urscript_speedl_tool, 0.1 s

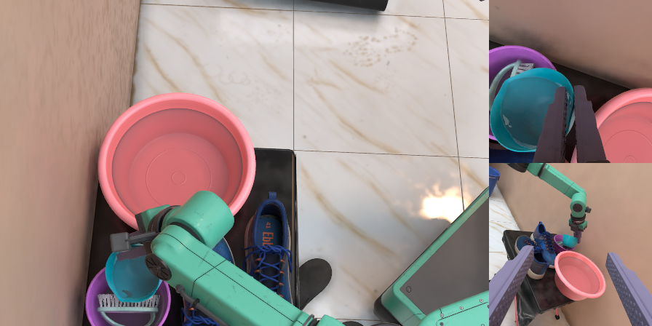R 348 809 644, -66 18 -72, -72 -40 56, 80. L -141 1073 303, -54 84 8, -31 -28 91, 8. Camera 1558, 4 92 39, 100 -4 0

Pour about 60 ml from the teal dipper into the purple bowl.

speedl(in_tool([0.000, 0.000, 0.000, 0.00, 0.00, 0.00]), a=5) # right
rq_move(0) # right
speedl(in_tool([0.008, -0.002, 0.004, -0.10, -0.26, -0.25]), a=5) # left
rq_move(255) # left
